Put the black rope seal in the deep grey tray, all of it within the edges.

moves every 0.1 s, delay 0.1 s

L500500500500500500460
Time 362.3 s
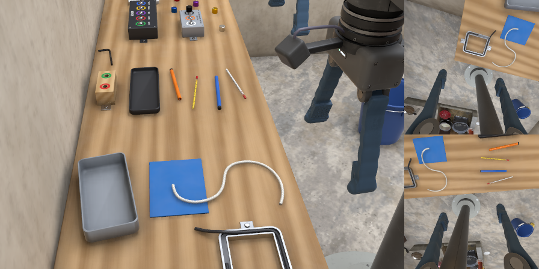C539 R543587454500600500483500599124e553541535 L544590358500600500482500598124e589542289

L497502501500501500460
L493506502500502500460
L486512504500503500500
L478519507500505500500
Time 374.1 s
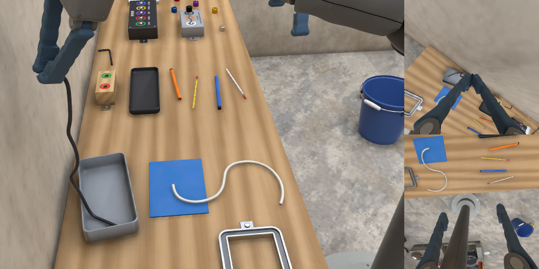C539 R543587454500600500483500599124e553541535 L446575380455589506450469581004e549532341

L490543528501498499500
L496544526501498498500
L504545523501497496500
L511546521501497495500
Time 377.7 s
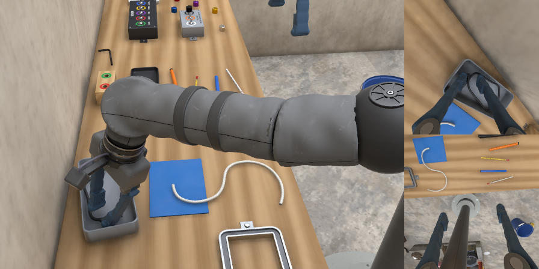C539 R543587454500600500483500599124e553541535 L455646380469595504433475570025e550568343

L500481500
L500471500
L501459500
L503451500
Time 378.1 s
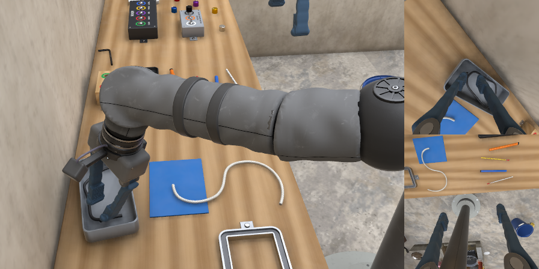C539 R543587454500600500483500599124e553541535 L455640380468595504433475570025e550565341

L506448500
L510449499
L513457499
L513464499e505483486
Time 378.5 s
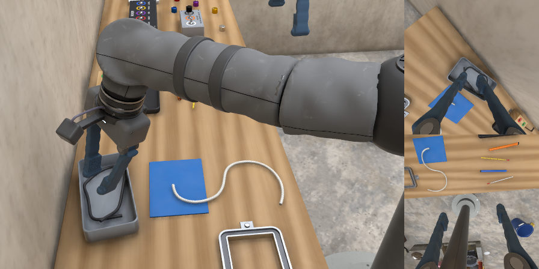C539 R543587454500600500483500599124e553541535 L457623380468595504434475570025e550555336

L510475500
L507483500
L504490500
hold
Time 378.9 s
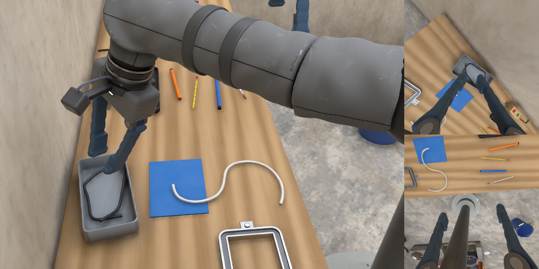C539 R543587454500600500483500599124e553541535 L461612380468595504434475570025e552549332

hold
hold
L500500500
hold
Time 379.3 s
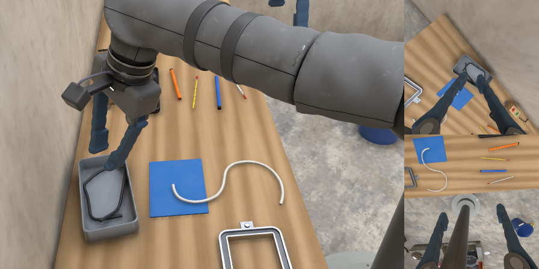C539 R543587454500600500483500599124e553541535 L461611380469595504433475570025e552549331

hold
hold
hold
hold
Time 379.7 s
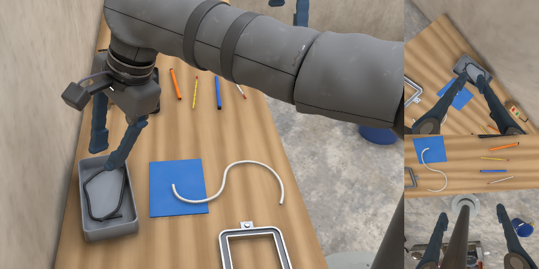C539 R543587454500600500483500599124e553541535 L461611380469595504433475570025e552549331

hold
hold
hold
hold
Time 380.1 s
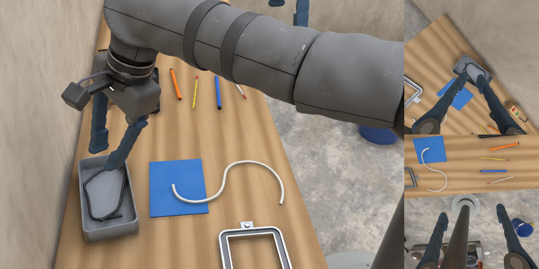C539 R543587454500600500483500599124e553541535 L461611380469595504433475570025e552549331

done
